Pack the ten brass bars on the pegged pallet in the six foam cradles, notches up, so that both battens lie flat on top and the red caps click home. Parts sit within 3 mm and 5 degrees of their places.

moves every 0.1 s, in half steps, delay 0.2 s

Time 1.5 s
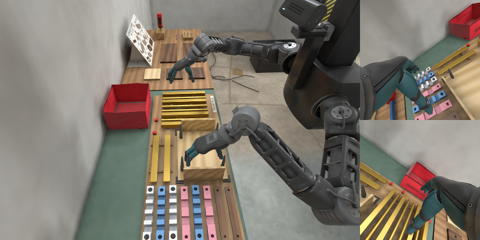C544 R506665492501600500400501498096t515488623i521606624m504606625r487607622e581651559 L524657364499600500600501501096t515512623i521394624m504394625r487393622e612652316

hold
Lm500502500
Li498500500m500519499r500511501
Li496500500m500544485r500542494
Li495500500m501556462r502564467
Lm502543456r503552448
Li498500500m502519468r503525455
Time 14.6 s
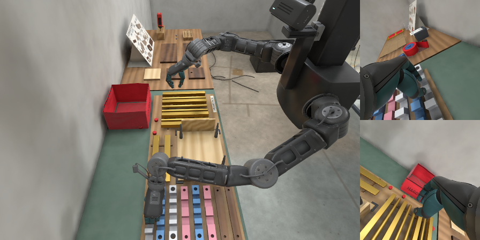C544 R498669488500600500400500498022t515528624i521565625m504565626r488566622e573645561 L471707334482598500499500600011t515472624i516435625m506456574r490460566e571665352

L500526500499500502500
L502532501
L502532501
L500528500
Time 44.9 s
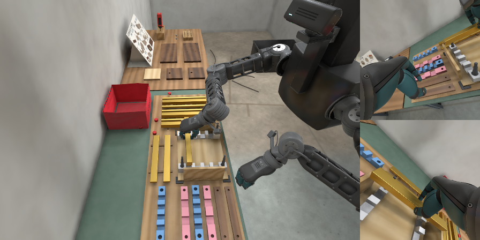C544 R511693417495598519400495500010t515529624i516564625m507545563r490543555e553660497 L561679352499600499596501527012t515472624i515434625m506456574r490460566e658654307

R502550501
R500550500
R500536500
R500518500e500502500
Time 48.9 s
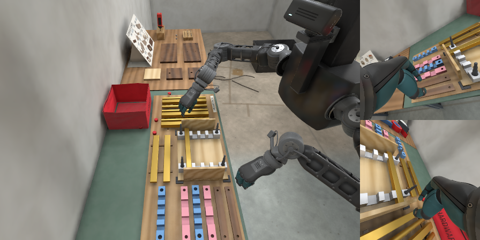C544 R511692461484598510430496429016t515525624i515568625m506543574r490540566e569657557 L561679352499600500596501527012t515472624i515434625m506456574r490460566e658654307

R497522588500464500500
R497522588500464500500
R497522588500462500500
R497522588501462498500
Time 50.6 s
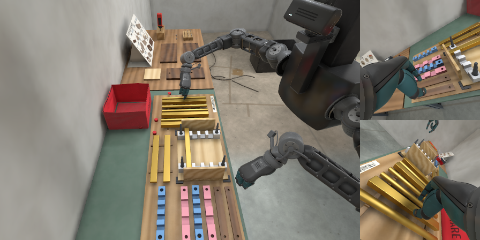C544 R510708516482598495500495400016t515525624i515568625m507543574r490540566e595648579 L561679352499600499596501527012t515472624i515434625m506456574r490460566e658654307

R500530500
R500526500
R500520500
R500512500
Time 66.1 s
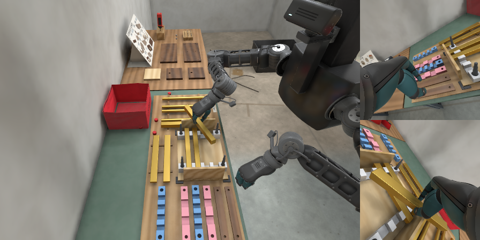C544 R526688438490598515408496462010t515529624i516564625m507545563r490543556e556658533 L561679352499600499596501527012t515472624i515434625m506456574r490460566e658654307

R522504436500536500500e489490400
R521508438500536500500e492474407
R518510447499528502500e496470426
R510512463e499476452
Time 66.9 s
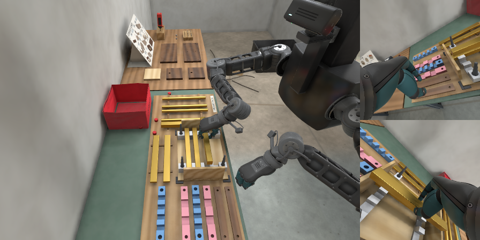C544 R532692417495598519400495499010t515529624i516564625m507545563r490543556e551653499 L561679352499600499596501527012t515472624i515434625m506456574r490460566e658654307

hold
R500502500
R500508500e499494504
R500520500e497486501
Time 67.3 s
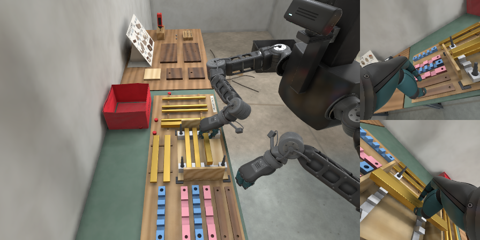C544 R532692417495598519400495499010t515529624i516564625m507545563r490543556e551654499 L561679352499600499596501527012t515472624i515434625m506456574r490460566e658654307

R498532499e499494504
R498542499e501508503
R500550500501502498500e503518497
R500542500
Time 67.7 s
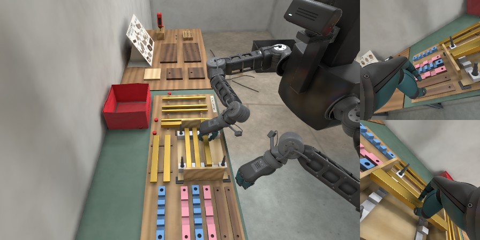C544 R532697417495598519400495499010t515529624i516564625m507545563r490543556e551652499 L561679352499600499596501527012t515472624i515434625m506456574r490460566e658654307

R500526500
R500512500
hold
hold
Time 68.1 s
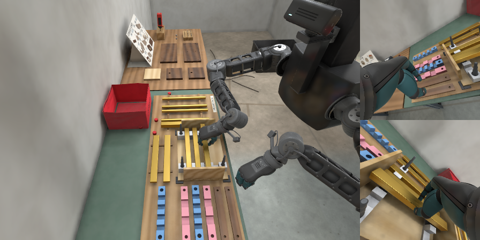C544 R532705417496598519400496500010t515529624i516564625m507545563r490543556e551656499 L561679352499600499596501527012t515472624i515434625m506456574r490460566e658654307

hold
hold
R500510500
R500522500
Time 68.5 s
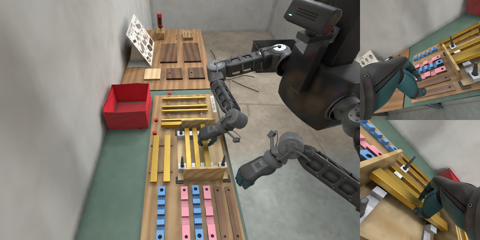C544 R532706417496598519400496500010t515529624i516564625m507545563r490543556e552656499 L561679352499600499596501527012t515472624i515434625m506456574r490460566e658654307

R500526500501500503500
R500524500
R500520500
R500516500
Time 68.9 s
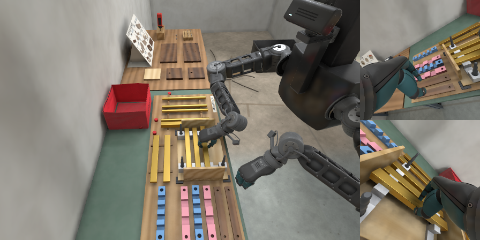C544 R532710418495598520400495500010t515529624i516564625m507545563r490543556e552658499 L561679352499600499596501527012t515472624i515434625m506456574r490460566e658654307

R498508499
hold
R500500500
hold
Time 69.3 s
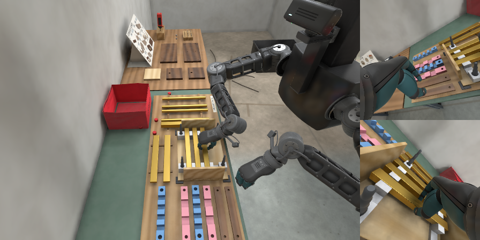C544 R532713418495598520400495500010t515529624i516564625m507545563r490543556e552660499 L561679352499600499596501527012t515472624i515434625m506456574r490460566e658654307

Rt501509498i501492498
Rt500503499i500497499
R500498500t500499500i500501500
Rt500497500i500503500
R500494500
R500484500t500498500
R499472502500496500500i500501500m500499503r500499503
R496462511500486500500m500500506r500499505e492472527
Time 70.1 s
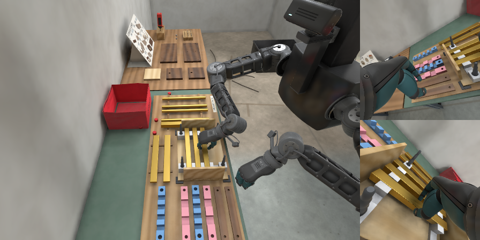C544 R532712418495598519400495500015t515526624i516567625m507545563r490543556e552660499 L561679352499600499596501527012t515472624i515434625m506456574r490460566e658654307

R490458522500474500500t500499500m500500506r500499505
R486462531500466500500i499501500m500500506r500499506
R484468537500464500500m500500502r500499505
R483474540498464499500m500500502r500499504
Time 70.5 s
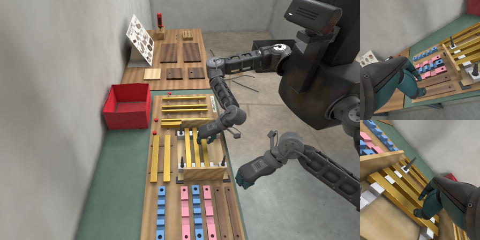C544 R531704420492598518401495486016t515525624i516568625m507544569r490542560e551655504 L561679352499600499596501527012t515472624i515434625m506456574r490460566e658654307

R481478544498464499500m500500502r500499503
R479482545500464500500
R479484545500464500500m500500502r500500501
R479486545498464499500m500500502e522480583
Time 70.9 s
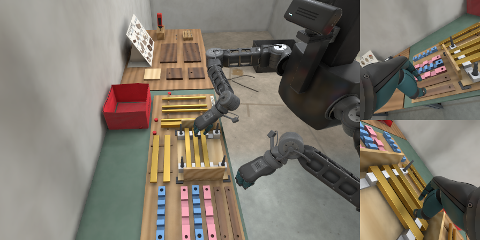C544 R527699429488598515409495460016t515525624i515569625m507544572r490540566e552651522 L561679352499600500596501527012t515472624i515434625m506456574r490460566e658654307

R480486548498464499500
R479488550498464499500
R478488547498464499500
R479488545500464500500
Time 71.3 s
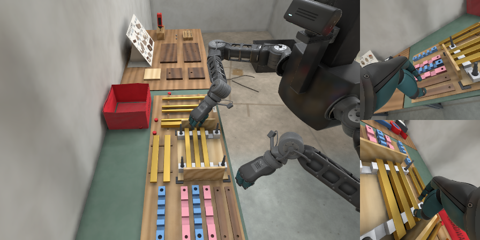C544 R523696438485598511421494439016t515525624i515569625m507544574r490540566e557647539 L561679352499600500596501527012t515472624i515434625m506456574r490460566e658654307

R478488547499464502500
R477490549497464501500
R479492550498464499500
R478498547500462500500
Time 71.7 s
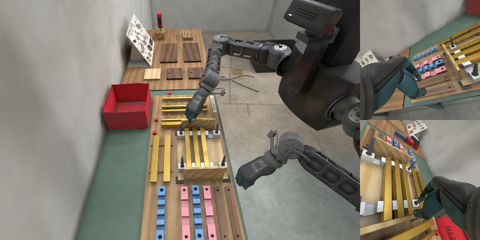C544 R518693449482598505443493418016t515525624i515569625m507544574r490540566e564645553 L561679352499600499596501527012t515472624i515434625m506456574r490460566e658654307

R478504547500462500500
R479514545500464500500
R480522542500464500500
R484534532500464500500
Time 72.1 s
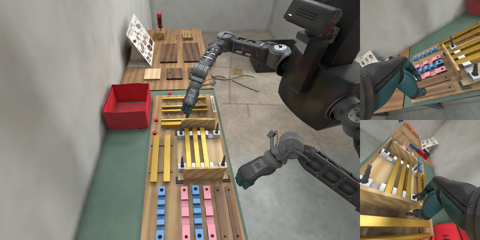C544 R513693460481598499467492406016t515525624i515569625m507544574r490540566e571645562 L561679352499600499596501527012t515472624i515434625m506456574r490460566e658654307

R490544522499464502500e502512501
R496554511499470502500e498516495
R498554506500478500500e495518492
R499540502500488500500e496512494
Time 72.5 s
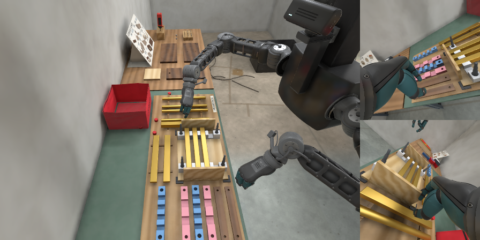C544 R511699466482598494490492401016t515525624i515569625m507544574r490540566e573647563 L561679352499600499596501527012t515472624i515434625m506456574r490460566e658654307

R500524500500496500500
hold
R500504500
hold
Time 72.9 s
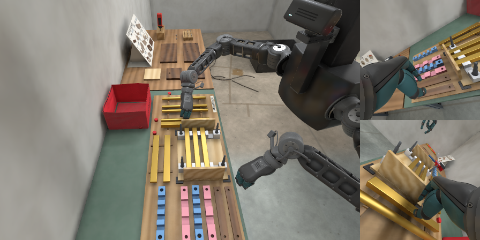C544 R510708466483598491501491400016t515525624i515569625m507544574r490540566e572650562 L561679352499600499596501527012t515472624i515434625m506456574r490460566e658654307

hold
R500512500
R501524503
R501532503
R502532501
